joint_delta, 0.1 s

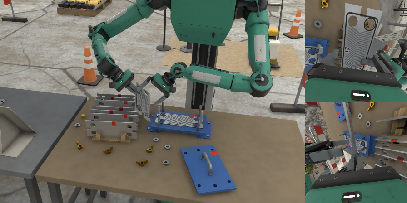R joints 21 56 -38 108 100 -78 10, 432 -236 1088, -24 66 -71, 24 -67 -71, 4. L joints 50 15 -86 108 34 -53 115, 446 -172 1088, 24 -66 -71, 26 -66 70, 110. Torso joints 910. Base. Camera 1679 280 1879, -80 -28 -53, -34 94 1

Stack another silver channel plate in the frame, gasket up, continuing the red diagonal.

R499500501500501501499496 L489479497463492514494500 B500500500
